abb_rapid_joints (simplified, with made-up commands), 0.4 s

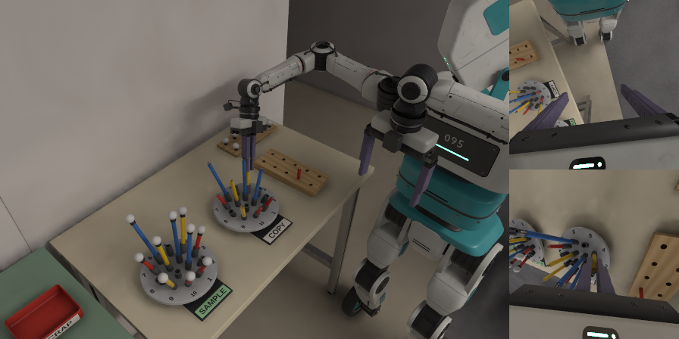R joints 80 100 -86 97 -69 68 73, 393 -506 117, 30 31 -90, -93 -10 -35, 11. L joints 129 7 -92 83 -52 97 -102, 372 -29 356, 0 0 -100, 0 100 0, 128. Torso joints 389. Base. Camera 1049 285 988, -50 -57 -65, -75 66 0
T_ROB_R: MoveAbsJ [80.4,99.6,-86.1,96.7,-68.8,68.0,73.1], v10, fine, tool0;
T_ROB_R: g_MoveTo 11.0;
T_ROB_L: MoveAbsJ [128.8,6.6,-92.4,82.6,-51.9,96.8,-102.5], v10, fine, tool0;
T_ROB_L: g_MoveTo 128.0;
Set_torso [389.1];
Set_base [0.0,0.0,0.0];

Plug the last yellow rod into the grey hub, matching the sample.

T_ROB_R: MoveAbsJ [79.5,99.0,-86.9,96.8,-68.9,66.1,73.2], v30, fine, tool0;
T_ROB_R: g_MoveTo 0.0;
Set_base [-0.1,0.0,0.0];
